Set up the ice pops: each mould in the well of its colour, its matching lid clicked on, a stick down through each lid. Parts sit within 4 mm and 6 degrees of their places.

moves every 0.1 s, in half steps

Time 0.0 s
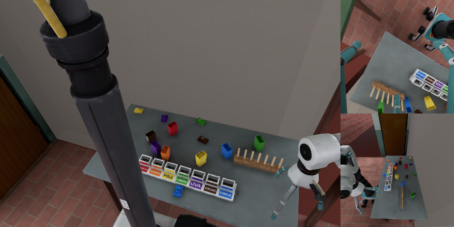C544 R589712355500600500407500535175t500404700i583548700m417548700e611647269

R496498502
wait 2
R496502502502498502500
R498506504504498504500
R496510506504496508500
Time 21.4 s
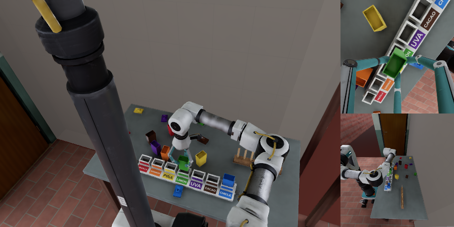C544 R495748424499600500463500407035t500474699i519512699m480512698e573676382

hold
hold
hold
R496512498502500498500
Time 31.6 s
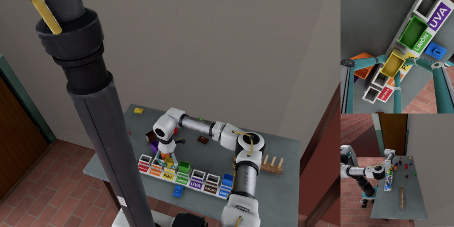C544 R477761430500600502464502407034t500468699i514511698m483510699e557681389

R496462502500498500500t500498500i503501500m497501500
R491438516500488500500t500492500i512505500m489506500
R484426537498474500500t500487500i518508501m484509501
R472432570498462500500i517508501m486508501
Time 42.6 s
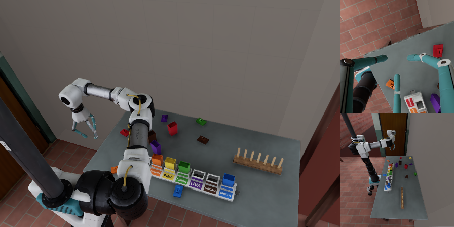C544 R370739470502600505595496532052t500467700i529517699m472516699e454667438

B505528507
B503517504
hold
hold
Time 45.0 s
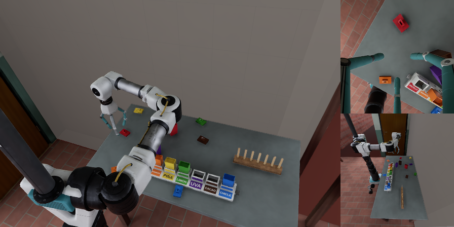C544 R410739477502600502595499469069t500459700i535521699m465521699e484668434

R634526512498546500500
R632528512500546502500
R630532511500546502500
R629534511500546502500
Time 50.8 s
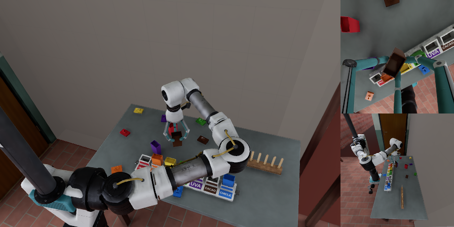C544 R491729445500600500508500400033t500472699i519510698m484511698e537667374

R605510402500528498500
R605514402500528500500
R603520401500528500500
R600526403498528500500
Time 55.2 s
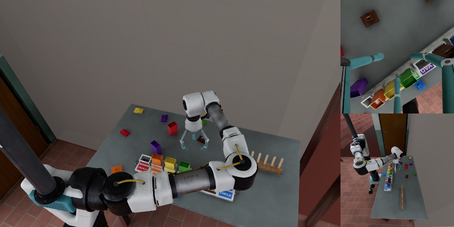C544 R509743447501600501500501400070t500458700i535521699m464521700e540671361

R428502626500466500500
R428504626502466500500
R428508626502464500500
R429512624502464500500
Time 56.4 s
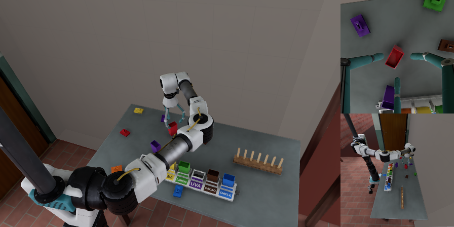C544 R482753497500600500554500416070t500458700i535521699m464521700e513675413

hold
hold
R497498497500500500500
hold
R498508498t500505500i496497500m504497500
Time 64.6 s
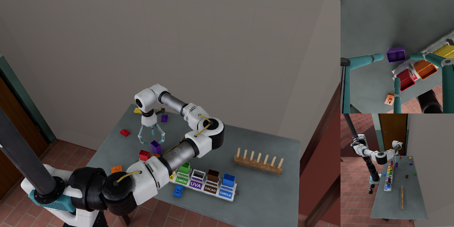C544 R457750463500600500508500400070t500459699i536521699m464521699e522673403

R509526514500468500500
hold
hold
hold
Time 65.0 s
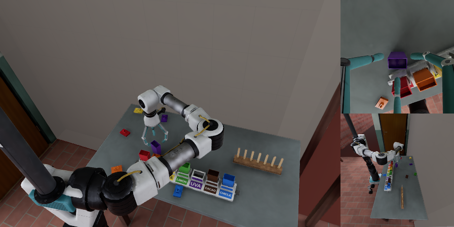C544 R458753465500600500522500403070t500459699i536521699m464521699e522675404

hold
R498518498t500503500i498499500m502498500
R498536498t500505500i496498500m504497500e500510498
R498552498t500505500i496498500
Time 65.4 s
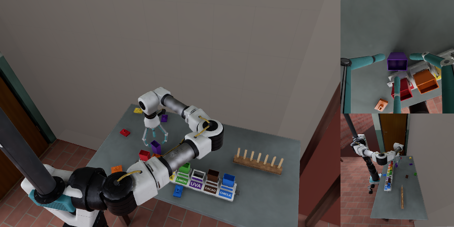C544 R458757465500600500522500403063t500462699i533519699m467519700e522676404

R498550500t500505500i496498500m504498500
R498540500t500505500i496498500m504498500
R496528499t500505500i496498500m504498500
Rt500505500i496497500m504498500
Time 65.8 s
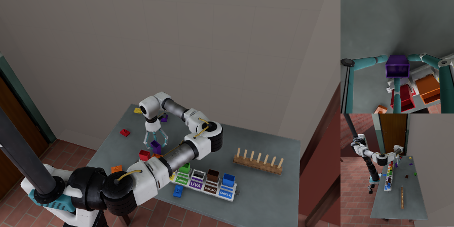C544 R458764465500600500522500402052t500469699i529517699m471516700e521678404

R497506497t500505500i496497500m504497500
Rt500505500i496497500m505497500
R498498498t500505500i496498500m505498500
Rt500505500i496498500m505498500
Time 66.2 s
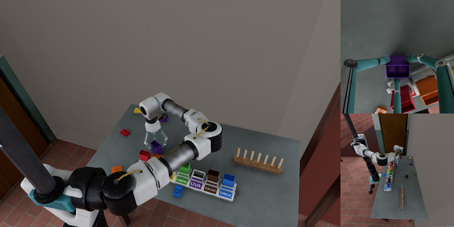C544 R458764465500600500522500403041t500475700i524514699m476514700e521678404

Rt500499500i496498500m500500499
Rt500499500i495498500
Ri495498500
Ri495498500
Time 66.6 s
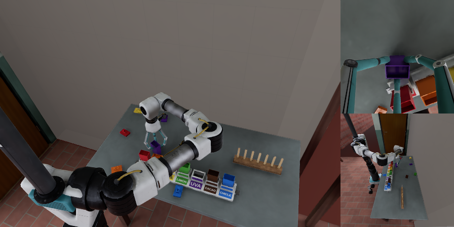C544 R458764465500600500522500403040t500474700i520511700m474514699e521678404

Ri495497500m500501500
Rt500504499i495498498m504498499
Rt500508498i491495497m510495498
Rt500511497i487493495m515492496
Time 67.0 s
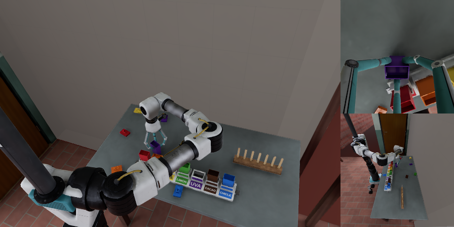C544 R458764465500600500522500403033t500479698i517508699m475514699e521678404

hold
R498488498t500508498i487496496m517491496
R498470498500498500500t500506499i488499497
R508442490500494500500i488500497m516491496
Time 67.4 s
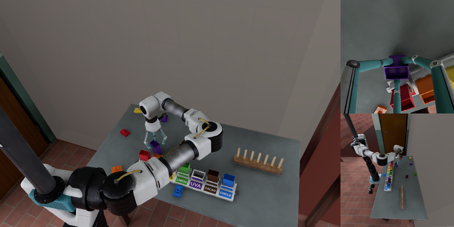C544 R459762465500600500523500403029t500482698i515505698m475514700e521678404

R523418478500488500500
R543402462500486500500i488501497
R563398444500484500500
R578400433500484500500i488501497
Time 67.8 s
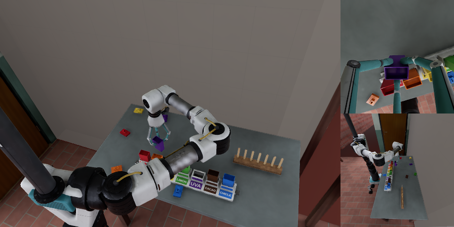C544 R466747459500600500530500405029t500482698i514506698m474514700e526672397

R588410425500484500500
R593420420498484500500
R597428418498482498500
R600438413498482500500
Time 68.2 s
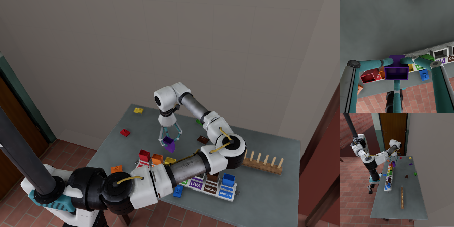C544 R482735447500600500539501408029t500483698i514506698m474514700e535668379

R605446412500482500500t500504499i488502497
R607462408498484500500
R607476408498484498500
R605502412498484498500t500505498i490495496
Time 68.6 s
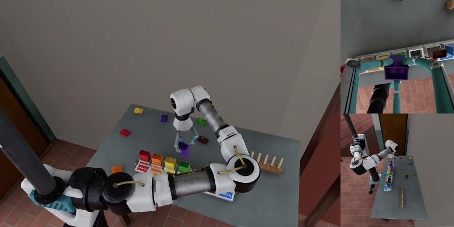C544 R500729432500600500548500412029t500483698i514507698m473514700e540668357

R598532417500484498500
R581562429500484500500
R554586450498484500500i490499497
R528588473498484500500
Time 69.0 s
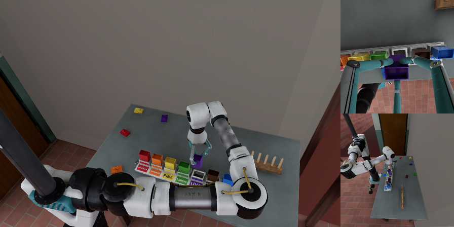C544 R513739421500600500556500417028t500483697i514504697m474515700e541671338

R510578490498482498500
R503554497500486498500t500505499i489501498m515489495
hold
R497510497
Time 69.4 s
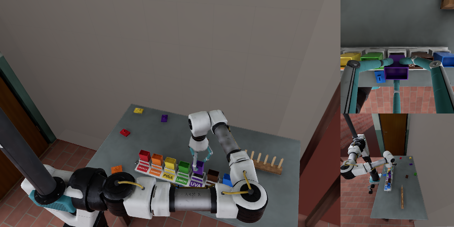C544 R514748421500600500562500421028t500483698i513505698m473513700e541672336

hold
hold
hold
Ri491497497m518492495
hold
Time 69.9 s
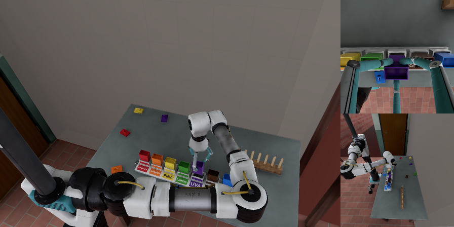C544 R514749421500600500562500421028t500483698i513505698m473514700e541672336

hold
R496494499i490499497m516490495
Ri489500497m515489496
hold
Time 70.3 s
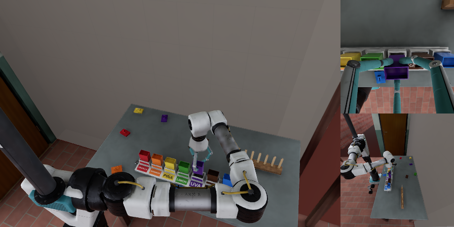C544 R514748421500600500562500421028t500483698i513504698m474514700e541672336

hold
Rm516490495
hold
R498498500500500502500
R502504502494502507500
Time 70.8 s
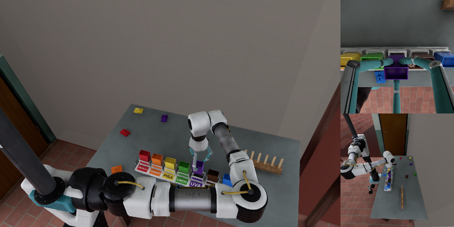C544 R514748421500600500562500421028t500483698i513504698m473513700e541672336

R505512503488502510500
R505520503488502510500
R503526503
R500532500
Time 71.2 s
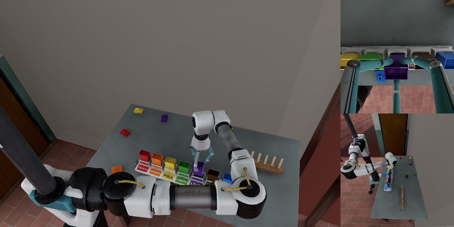C544 R514751421495600494561498421028t500483698i513504698m473513700e541673340

R498538498
R497540497
R496538499
R497530497
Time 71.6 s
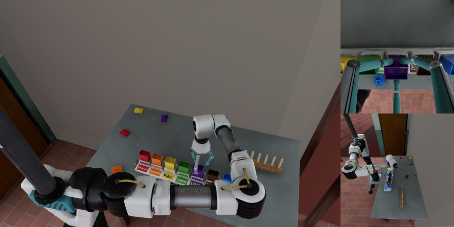C544 R514758421495600494561498421028t500483698i513504698m473513700e541674340

R498520498i490501497
R498510498
hold
hold
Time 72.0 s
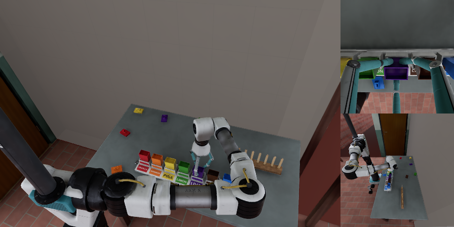C544 R514761421495600494561498421028t500483698i513505697m473513700e541674340

hold
Rt500503499i495500499m508495498
Rt500501500i499500500m500500501
R496496499t500499500i501501500m499500500
R496492499t500498500i502501500m499500500
R496480499t500497500i502502500m499501499
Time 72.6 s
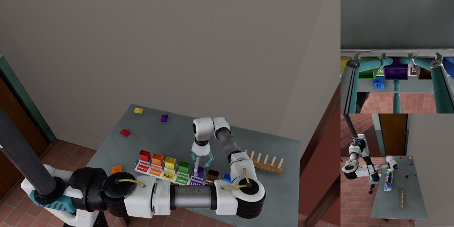C544 R514761421495600494561498421031t500481698i514505698m471514700e541674341

R496466499t500497500i502502500m498501499
R498448498t500490501i511508501m494504500
R497440497t500489501i512509501m496504500
R498450498m499502500
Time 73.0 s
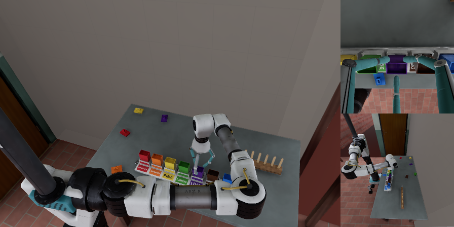C544 R514755421495600494561499421050t500471699i524512698m466518700e541673340

Rt500496501i504504501m503500500
Ri502502501m504499500
Rm504498500
hold
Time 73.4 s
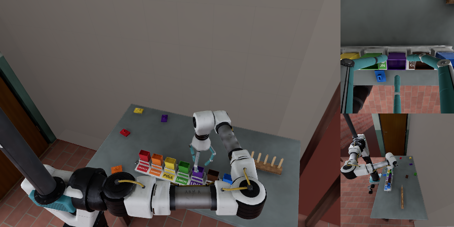C544 R515751421495600494561499421054t500467700i528516700m470517700e541673339

hold
R498486510500510500500t500506500i495497500m505497500
R499476522502522502500t500511500i490494500m510495500
R503472546502534502500t500512500i489494500m511494500
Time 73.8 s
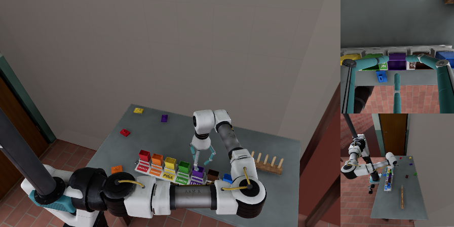C544 R515750422494600494557499418041t500474700i523513700m476514700e541673340

R505478564503542505500t500504499i495498499m506497499
R508486579503546505500t500508498i490494497m511494497
R506494585503546505500t500501500i499499500m502499500
R506498587503546503500t500505499i495497499m506496498
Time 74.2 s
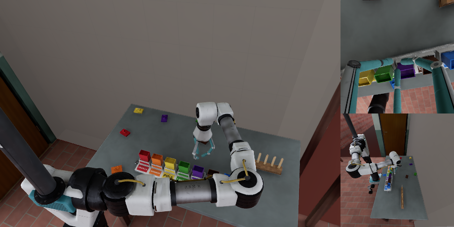C544 R516747434490599497536501407019t500483698i513507698m487508698e541674349

R506502587503546503500t500498501i503502501m497502501
R506504587504548501500i503502501
R506506585503548503500
R507506583504546501500
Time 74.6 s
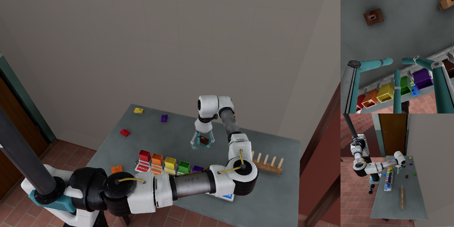C544 R517748449489599502510503401024t500481699i516509699m484509699e540675360

R507508583506546501500e489500559
R506508585506546501500e488500559
R504510585506548501500e486504556
R504510585506548501500
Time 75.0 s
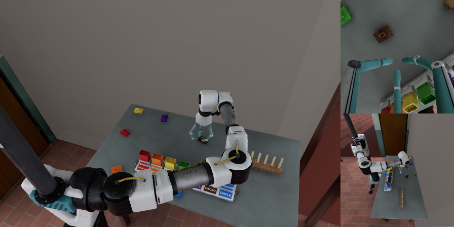C544 R518750463488599507484505401025t500481699i517510699m484510699e538675370

R505512583506546501500
R505512583506546501500
R505512583506546499500
R505514583506548499500
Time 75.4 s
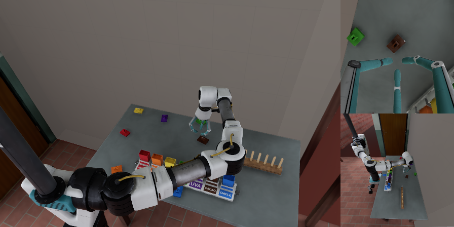C544 R520752478490599512458507409025t500481699i517510699m484510699e535677380

R503514582506548499500
R502516584506546499500
R502516584506546499500
R502518584507546497500
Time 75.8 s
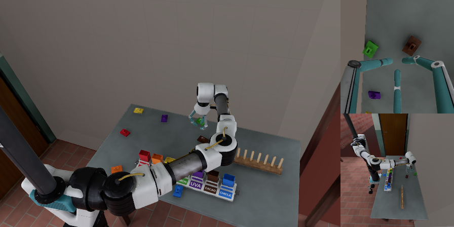C544 R521755492494598517436509424025t500481699i517510699m484510699e530679390

R503520582505548497500
R503522580505546497500
R503524580505546497500
R504528578507546497500
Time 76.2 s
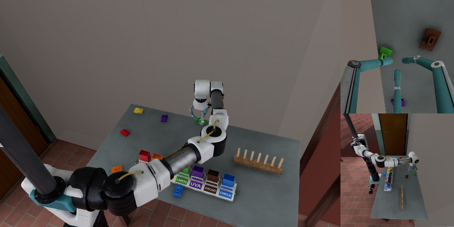C544 R522759506500598520419511443025t500481699i517510699m484510699e522680402

R502530576507548497500
R501532562507548497500
R498530547505544495500
R497522524503532497500
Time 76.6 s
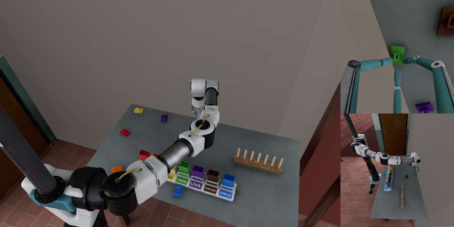C544 R524765517506597522407513467025t500481699i517510699m484510699e514683412

R498510510
hold
hold
hold
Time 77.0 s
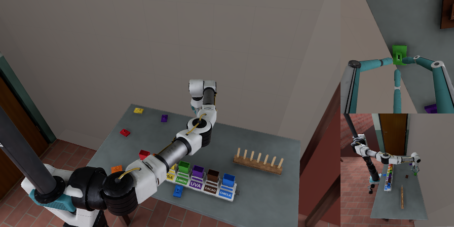C544 R524767519509597522404515474025t500481699i517510699m484510699e512683414

hold
hold
hold
hold
R497496495
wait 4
R500510500
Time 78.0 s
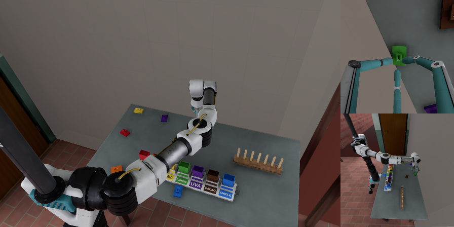C544 R524767519509597522404515474025t500481699i517510699m484510699e512683414

R502522502500498498500
R500534502
R498532502
R496524499
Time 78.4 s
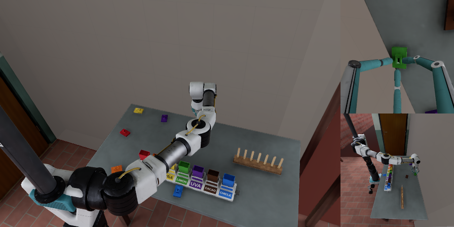C544 R524771519509597522405515473025t500481699i517510699m484510699e510686415

R497516497
hold
hold
hold
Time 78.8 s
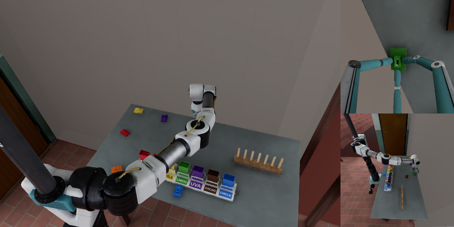C544 R524774519509597522405515473025t500481699i517510699m484510699e510687415

hold
Rt500505500i496498500m503498500
hold
Rt500505500i496498500m504498500
Rt500503500i496498500m503498500
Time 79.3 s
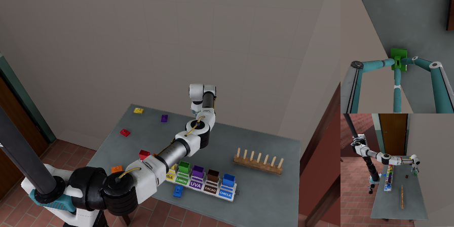C544 R524774519509597522405515473016t500486699i513508700m488508699e510687415

Rt500503499i496497499m503498499
Rt500507497i491494496m508495496
Rt500510496i488492494m512493495
Ri488492495
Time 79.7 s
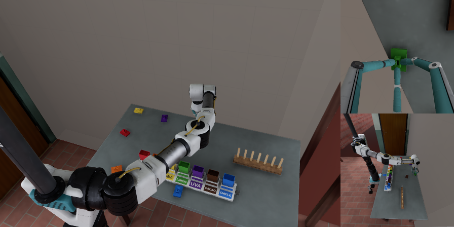C544 R524774519509597522405515473012t500488698i511507699m489506698e510687415

R497488495
R495472493500498500500
R491454476500496500500
R481442447500492500500
